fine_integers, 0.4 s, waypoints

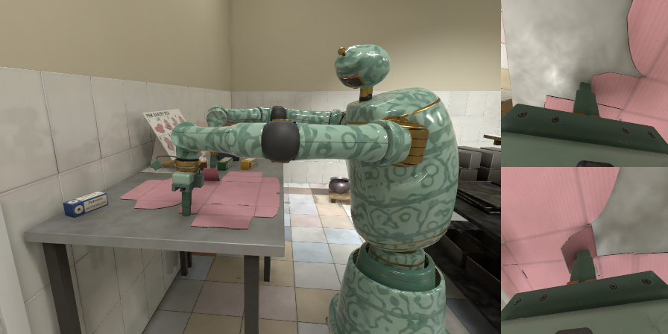R 687 -90 852, 6 19 -98, 1 -98 -19, 0. L 689 227 813, 6 6 -100, 0 -100 -6, 0. Base. Camera 428 942 1131, 10 -96 -25, -99 -11 0
68708,-8954,85225,-29502,-48,-953,0,68882,22747,81297,-30800,-13,-933,0,0,0,0

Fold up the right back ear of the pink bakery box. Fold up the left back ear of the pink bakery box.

68777,-7087,81183,-29369,-5,-1038,0,69051,22135,81029,-30854,22,-948,0,-3,-4,-3
